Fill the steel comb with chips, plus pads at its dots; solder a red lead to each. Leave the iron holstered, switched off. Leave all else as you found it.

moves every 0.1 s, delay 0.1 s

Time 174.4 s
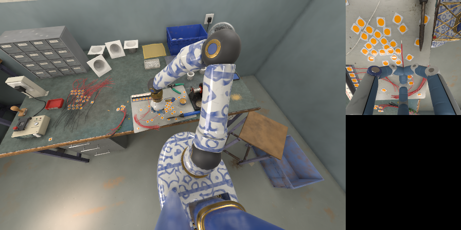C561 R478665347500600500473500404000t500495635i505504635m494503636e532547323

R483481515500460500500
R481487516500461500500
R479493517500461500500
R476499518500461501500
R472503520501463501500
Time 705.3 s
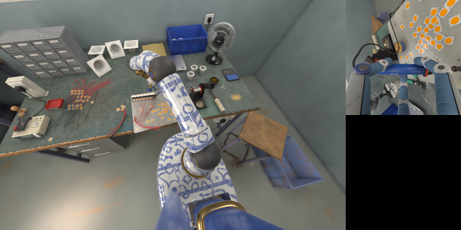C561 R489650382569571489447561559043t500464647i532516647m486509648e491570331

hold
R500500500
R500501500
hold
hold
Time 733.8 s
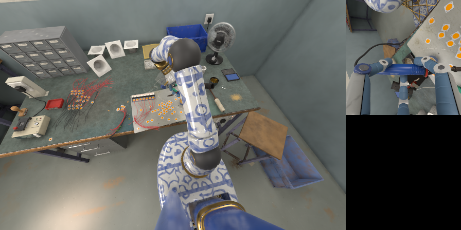C561 R514640368561571465472561574043t500464647i532516647m486509648e506555326

R461520529500478501500
R469521523501483501500
R478519517501488501500
R489512509501493501500
R496504504
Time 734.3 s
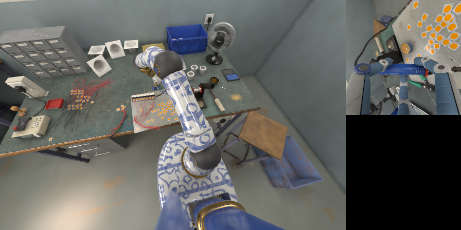C561 R497649382568572487448560561043t500464647i532516647m486509648e495566331

hold
hold
hold
hold
R497501498
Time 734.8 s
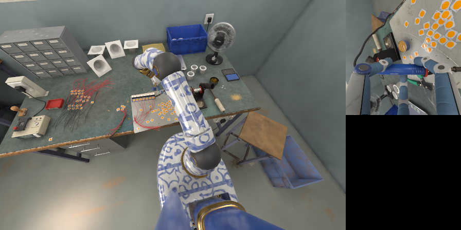C561 R495650383568572489446560560043t500464647i532516647m486509648e494567331

R494503498
R495502498
hold
hold
hold
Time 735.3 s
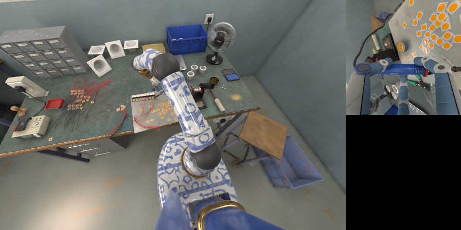C561 R494651382568572489446560560043t500464647i532516647m486509648e494568331

hold
hold
hold
hold
R500501501
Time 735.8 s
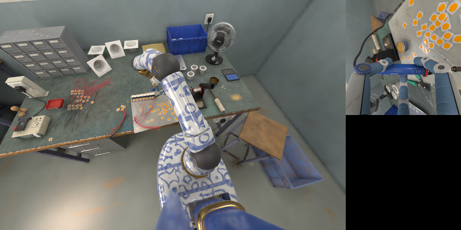C561 R494651382568572489446560560043t500464647i532516647m486509648e494568331

R500502501
hold
hold
hold
R500500500
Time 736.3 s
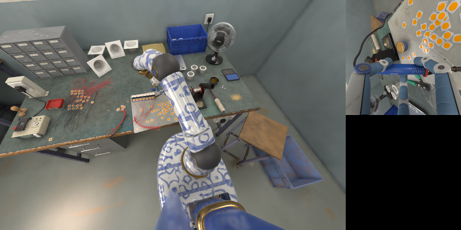C561 R494651383568572489446560560043t500464647i532516647m486509648e493568331

hold
hold
hold
hold
R501500500
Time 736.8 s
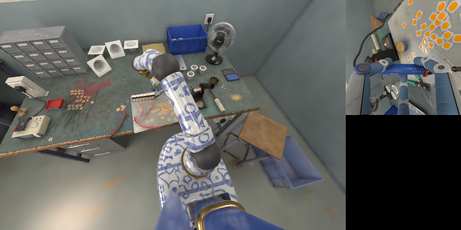C561 R494651383568572489446560560043t500464647i532516647m486509648e493568331

R501501499
hold
hold
hold
hold
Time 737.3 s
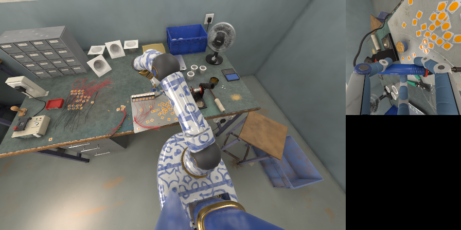C561 R494652382568572489446560560043t500464647i532516647m486509648e493568331

hold
hold
hold
hold
hold
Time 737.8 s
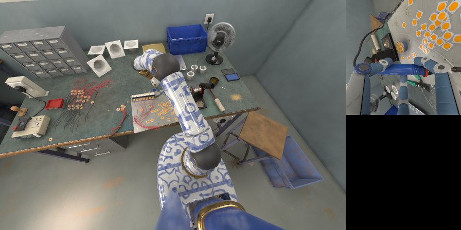C561 R494652382568572489446560560043t500464647i532516647m486509648e494568331

hold
hold
hold
hold
hold
